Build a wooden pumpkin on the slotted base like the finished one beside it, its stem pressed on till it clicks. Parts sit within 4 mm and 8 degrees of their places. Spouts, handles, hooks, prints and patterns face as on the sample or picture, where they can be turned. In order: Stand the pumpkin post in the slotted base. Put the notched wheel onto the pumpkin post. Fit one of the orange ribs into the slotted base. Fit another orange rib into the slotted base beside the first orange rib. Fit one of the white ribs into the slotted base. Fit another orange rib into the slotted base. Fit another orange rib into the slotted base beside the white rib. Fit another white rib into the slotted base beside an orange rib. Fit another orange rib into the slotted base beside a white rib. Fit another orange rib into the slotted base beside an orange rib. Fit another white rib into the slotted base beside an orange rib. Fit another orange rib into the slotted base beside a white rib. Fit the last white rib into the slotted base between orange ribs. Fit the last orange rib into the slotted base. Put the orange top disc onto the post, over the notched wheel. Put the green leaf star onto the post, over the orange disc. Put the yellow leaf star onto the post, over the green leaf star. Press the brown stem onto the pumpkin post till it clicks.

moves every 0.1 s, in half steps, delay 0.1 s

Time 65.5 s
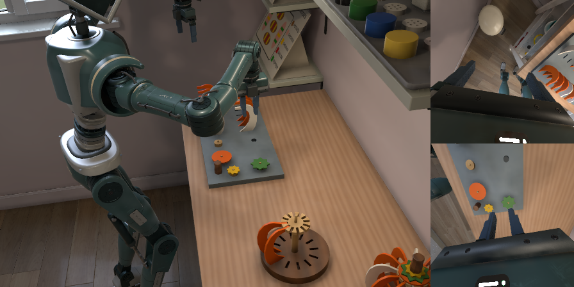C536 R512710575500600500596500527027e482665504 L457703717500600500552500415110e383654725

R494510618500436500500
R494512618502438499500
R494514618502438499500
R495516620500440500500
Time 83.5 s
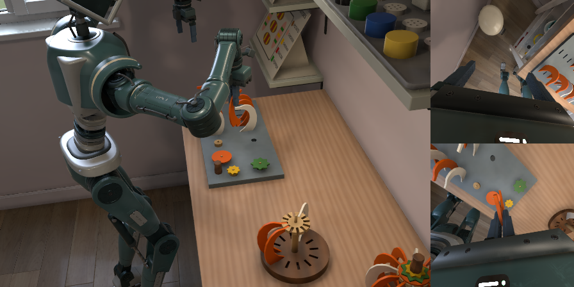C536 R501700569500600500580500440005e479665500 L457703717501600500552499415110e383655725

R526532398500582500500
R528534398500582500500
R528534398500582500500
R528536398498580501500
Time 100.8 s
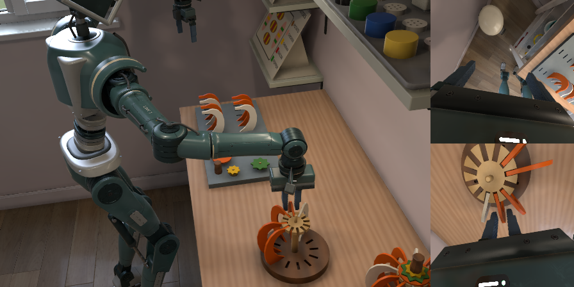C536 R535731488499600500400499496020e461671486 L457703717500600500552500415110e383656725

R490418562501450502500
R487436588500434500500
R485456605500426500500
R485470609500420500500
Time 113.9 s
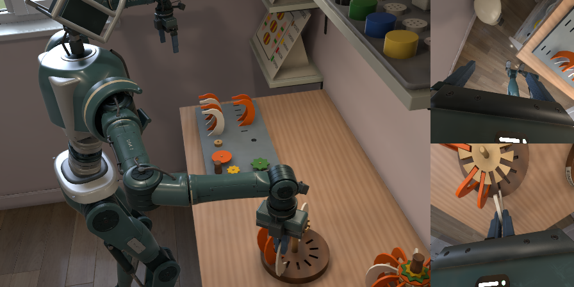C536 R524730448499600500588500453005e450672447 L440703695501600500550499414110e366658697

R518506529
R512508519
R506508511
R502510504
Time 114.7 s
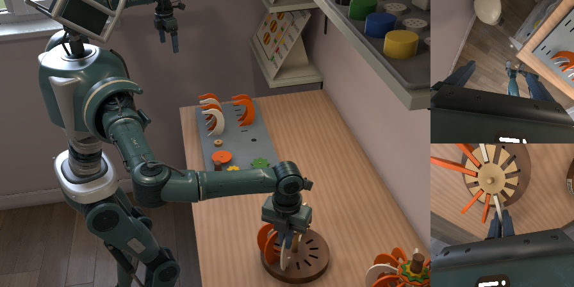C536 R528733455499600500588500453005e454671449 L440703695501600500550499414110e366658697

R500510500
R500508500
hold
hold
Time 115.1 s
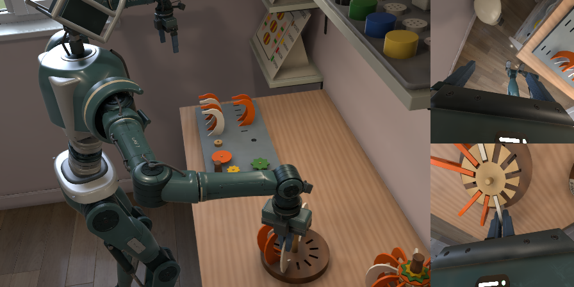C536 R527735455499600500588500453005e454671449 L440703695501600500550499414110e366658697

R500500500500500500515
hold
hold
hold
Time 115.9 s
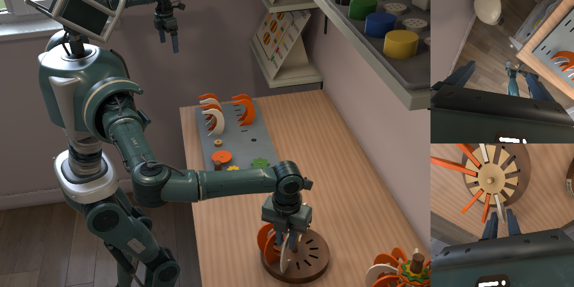C536 R527731455499600500588500453020e454671449 L440703695501600500550499414110e366658697

R496406536500488500500e505502502
R495428577500476500500
R493456607501468502500
R491474622501464502500
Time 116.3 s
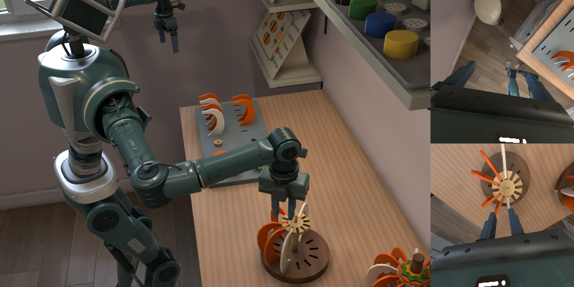C536 R526713469500600500595500468027e456671449 L440703695501600500550499414110e366658697

R490484623500462500500
R491490625500458500500
R491494625501456502500
R491498625503456501500
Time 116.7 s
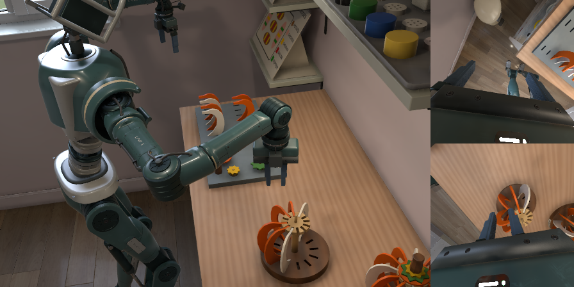C536 R524711492500600499600500493027e461670452 L440703695501600500550500414110e366658697

R491500622502454499500
R490500623500452500500
R490502623501450502500
R491504622503450501500e563484560
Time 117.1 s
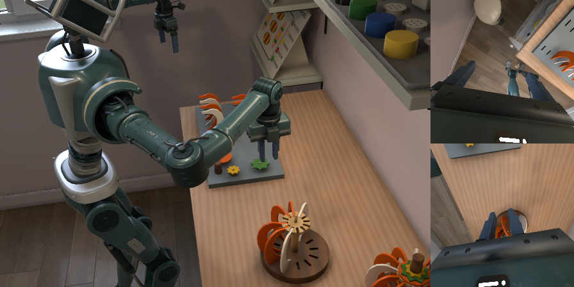C536 R522711521500600499595501532027e477668463 L440703695501600500550500414110e366658697

R491506622502450499500e561480565
R490506623500450500500
R490508623500448500500
R490508623502448499500
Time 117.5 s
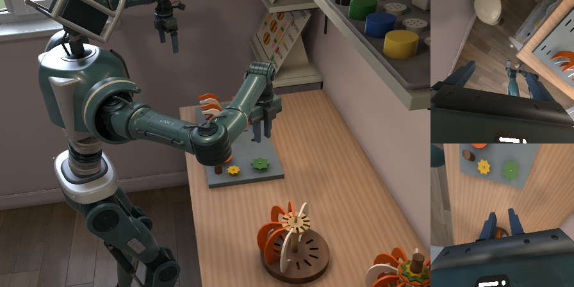C536 R519712547499600499576501565027e490664479 L440703695501600500550500414110e366658697

R491510620502450499500
R491510620500450500500
R489512621500452500500e536492603
R490512623502454499500
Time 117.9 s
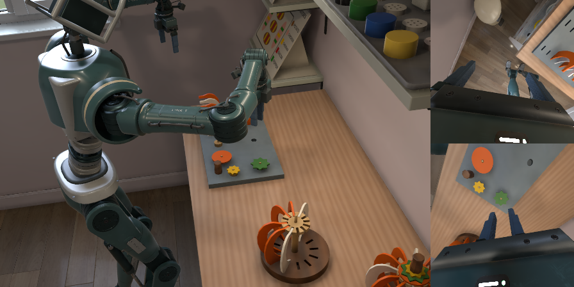C536 R517714572499600499548501588027e499663500 L440703695501600500550500414110e366658697

R491514620502454499500
R491516620500456500500
R491516622500458500500
R490518623500460500500
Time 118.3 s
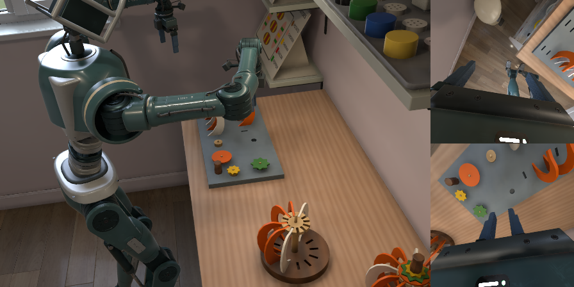C536 R515718598499600499517501599027e502664525 L440703695501600500550500414110e366658697

R489520621502462499500
R489524617502466499500
R493526599502472499500
R496524570502482499500
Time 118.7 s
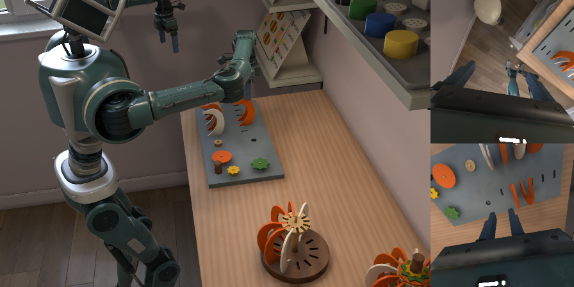C536 R513722622499600499492501600027e496667549 L440703695501600500550500414110e366658697

R499518537502490499500
R500508513
hold
hold
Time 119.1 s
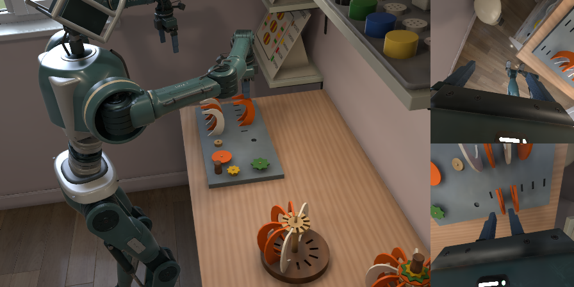C536 R512725627499600500487500599027e494668555 L440703695501600500550499414110e366658697

hold
R502500499
hold
R504502498
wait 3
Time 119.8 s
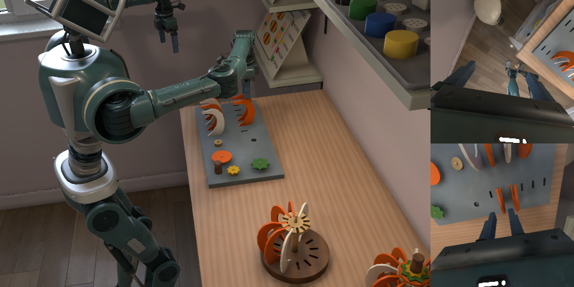C536 R513725627499600500487500599027e494669554 L440703695501600500550499414110e366658697

R500520500500498500500
R500540500500496500495
R500554500
R501552502
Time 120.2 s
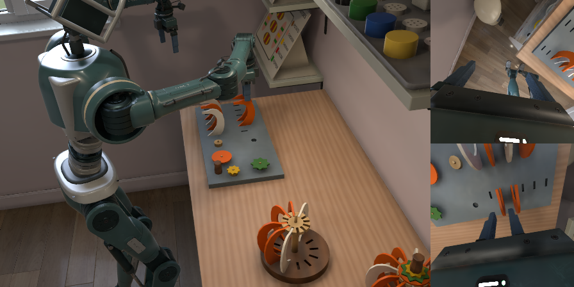C536 R513729627499600500486500599023e494671554 L440703695501600500550499414110e366658697

R500538500500498500500
R500520500500498500478
R500508500
hold
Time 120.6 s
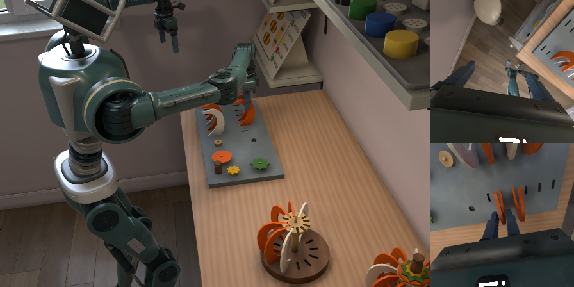C536 R513737627499600500485500599013e494675555 L440703695501600500550499414110e366658697

hold
R500496500
R500478500
R499452498
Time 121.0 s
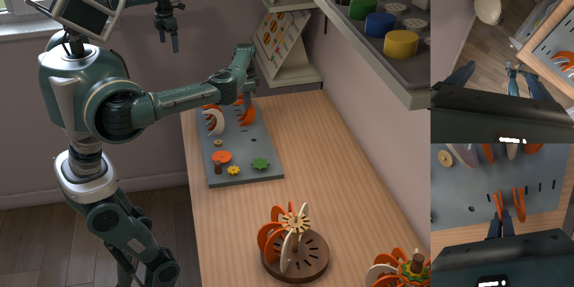C536 R513737627499600500485500599005e494674555 L440703695501600500550499414110e366658697

R499420494500502500500
R501402481500504500500
R509420439500512500500
R513452396498520501500
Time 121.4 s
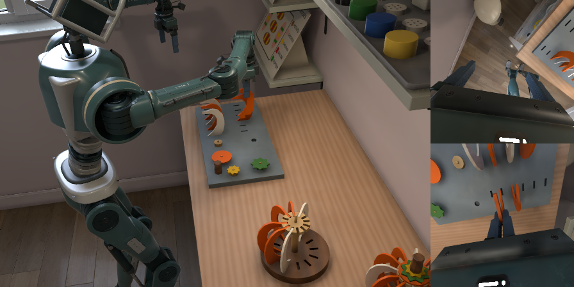C536 R513722625500600500486500599005e495667552 L440703695501600500550499414110e366658697

R519472373499526503500
R517476369499528503500
R516476370500530500500e509486375
R516476370500532500500e498486375
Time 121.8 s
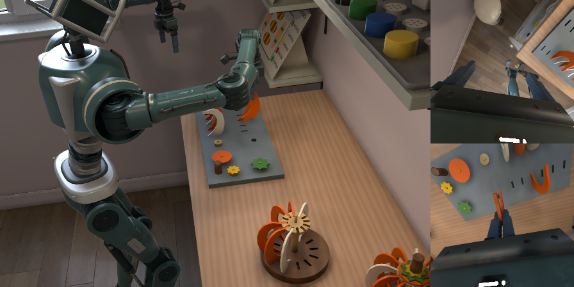C536 R516714601499600500503500600005e501663528 L440703695501600500550499414110e366658697

R517478369498536501500e488488382
R517478369499536503500
R516478370498538501500
R516476370498538501500
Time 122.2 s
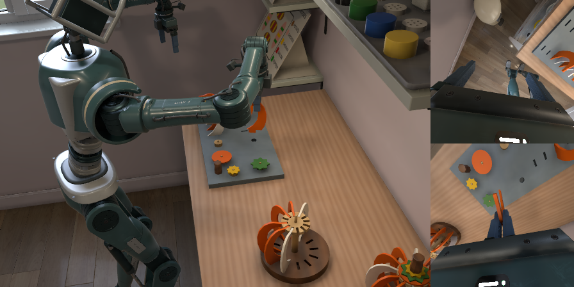C536 R520708571499600500531500595005e498661497 L440703695501600500550499414110e366659697

R516478372498538501500
R518480371500540500500
R516480372500540500500
R516480370500540500500
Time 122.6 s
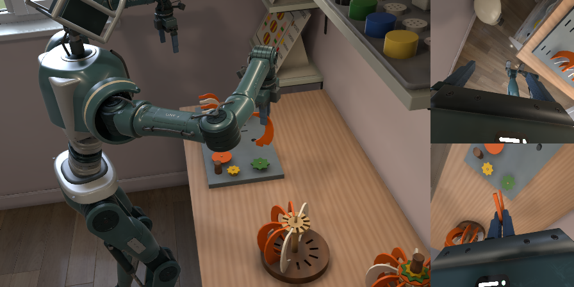C536 R524704543500600500557500582005e488663476 L440703695501600500550499414110e366659697

R516480370498540501500
R516480372498540501500
R516482372498540501500
R516484372500538500500
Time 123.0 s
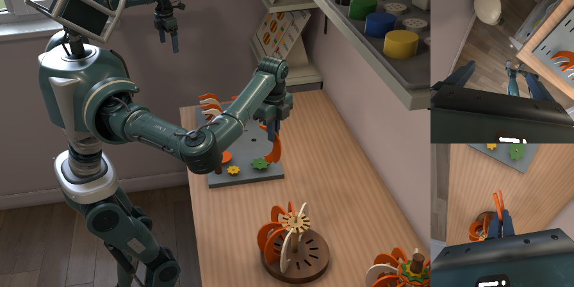C536 R527700520499600500576500565005e479665466 L440703695501600500550499414110e366659697

R516486370499538498500
R516486370497538499500
R516488370498536501500
R516492370498534501500
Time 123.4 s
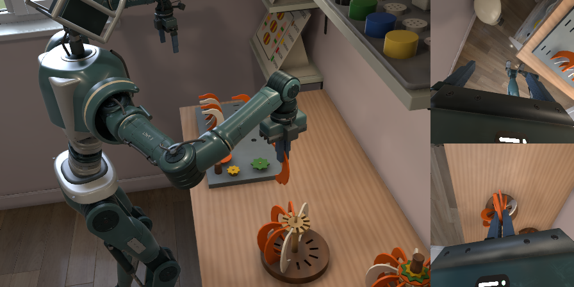C536 R530697492500600500591500541005e470667457 L440703695501600500550499414110e366659697

R518496371499532498500
R518500371499530498500
R516508372498528501500
R515524377498524501500
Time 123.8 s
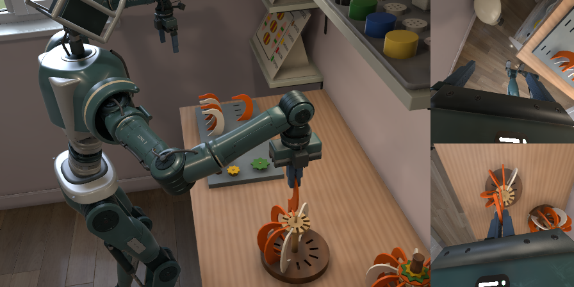C536 R534695465500600501598500518005e466668455 L440703695501600500550499414110e366659697

R512562410497518499500
R509598448497512499500
R507620478
R503622494
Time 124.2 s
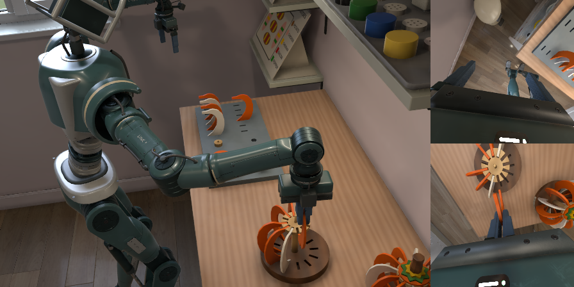C536 R536707446499600500600501504005e465669454 L440703695501600500550499414110e366659697

R500598500499500498500
R498566501
R501532502
R500510500
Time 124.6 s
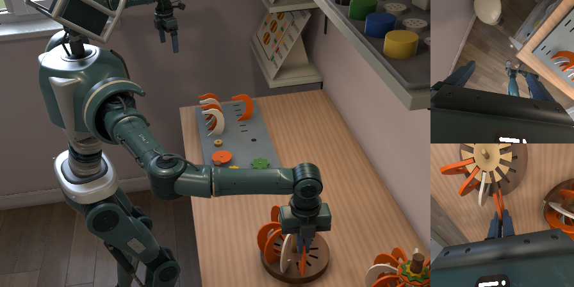C536 R537728445500600500600500503005e463670453 L440703695501600500550499414110e366659697

hold
hold
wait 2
R499500503
hold
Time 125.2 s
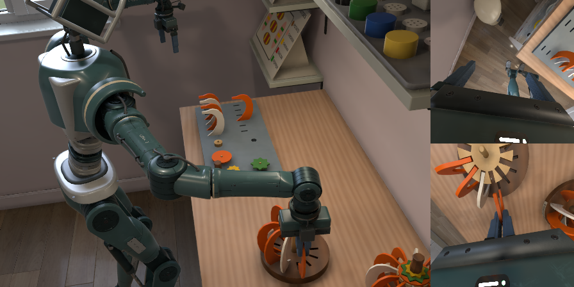C536 R537729445500600500600500503005e463670453 L440703695501600500550499414110e366659697

hold
hold
R499500516
R500500530
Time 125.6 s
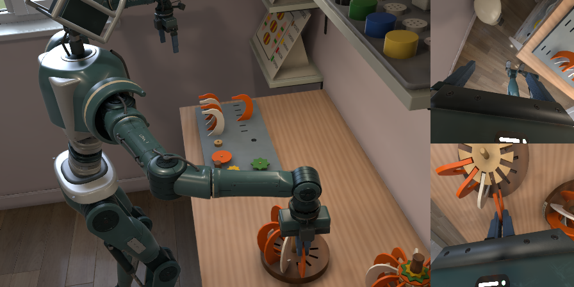C536 R536729445500600500600500503005e462670453 L440703695501600500550499414110e366659697

R500504534
R499508528
R499508516
R501508506
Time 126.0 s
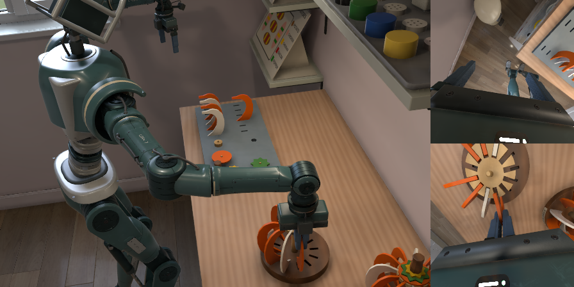C536 R536730451500600499600500503005e462670452 L440703695501600500550499414110e366659697

R501510502
R500514500
R500514500
R500512500
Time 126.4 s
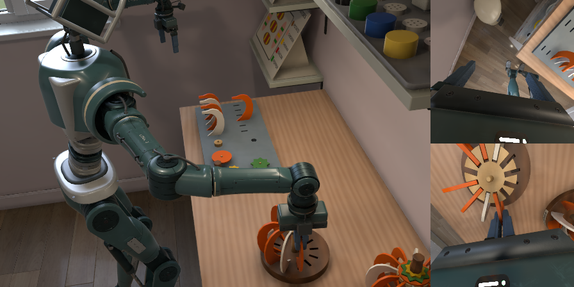C536 R536733452500600500600500503005e462670453 L440703695501600500550499414110e366659697

R501510502
R500508500
R498506501
hold
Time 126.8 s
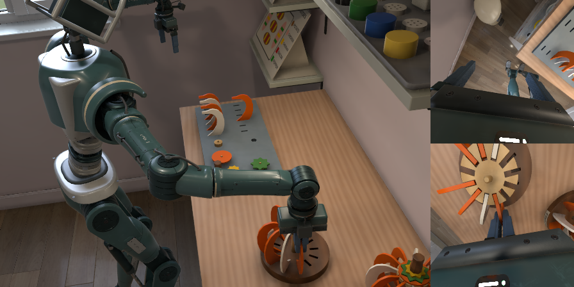C536 R536735452500600499600500503005e462670453 L440703695501600500550499414110e366659697

hold
hold
R501500502500500500515
hold
hold
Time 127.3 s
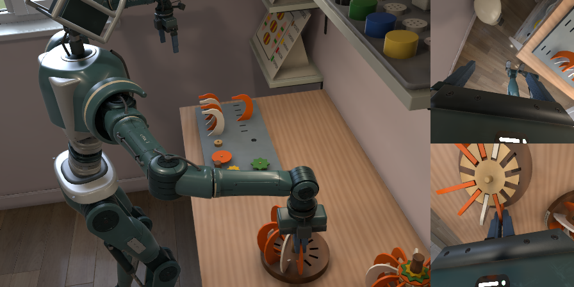C536 R536735452500600499600500503005e462670453 L440703695501600500550499414110e366659697

hold
hold
hold
hold
